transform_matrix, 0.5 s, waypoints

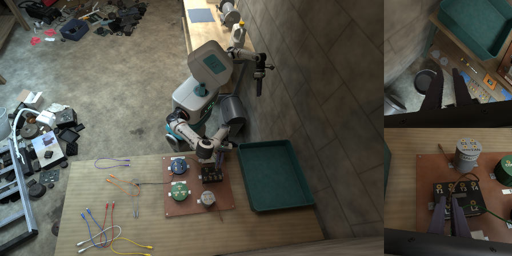R 404 -225 115, 33 -59 -74, -88 -48 -1, 11. L 354 365 272, 44 -36 -82, -1 -92 40, 20. Base. Camera 494 -768 1411, -27 44 -86, 80 59 6
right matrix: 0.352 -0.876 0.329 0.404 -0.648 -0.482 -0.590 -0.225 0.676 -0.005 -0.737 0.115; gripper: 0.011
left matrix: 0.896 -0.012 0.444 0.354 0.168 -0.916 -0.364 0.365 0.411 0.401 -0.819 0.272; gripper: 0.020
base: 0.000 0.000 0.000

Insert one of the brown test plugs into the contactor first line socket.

right matrix: 0.355 -0.876 0.326 0.403 -0.643 -0.482 -0.595 -0.228 0.679 0.002 -0.734 0.112; gripper: 0.000
